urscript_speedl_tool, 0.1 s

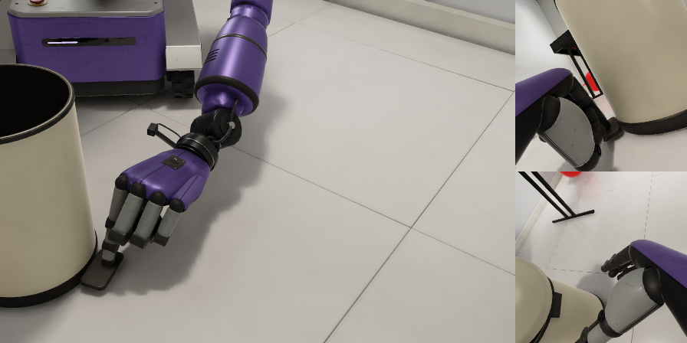R -654 464 857, 87 47 -17, -39 42 -82, 168, tips 26 -19 216, 37 182 218, 7 183 219, -22 184 213, -49 181 180. L -228 769 760, -39 74 -55, 24 66 71, 0, tips 36 -77 140, 30 -85 218, 11 -77 130, -17 -70 116, -39 -68 105. Camera 803, 3 59 80, 100 -5 0

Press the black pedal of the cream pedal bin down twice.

speedl(in_tool([0.000, 0.000, 0.000, 0.00, 0.00, 0.00]), a=5) # right
rq_move(0) # right
set_thumb([0.000, 0.000, 0.000]) # right
set_index([0.000, 0.000, 0.000]) # right
set_middle([0.000, 0.000, 0.000]) # right
set_ring([0.000, 0.000, 0.000]) # right
set_little([0.000, 0.000, 0.000]) # right
speedl(in_tool([0.000, 0.000, 0.000, 0.00, 0.00, 0.00]), a=5) # left
rq_move(255) # left
set_thumb([0.000, 0.000, 0.000]) # left
set_index([0.000, 0.000, 0.000]) # left
set_middle([0.000, 0.000, 0.000]) # left
set_ring([0.000, 0.000, 0.000]) # left
set_little([0.000, 0.000, 0.000]) # left
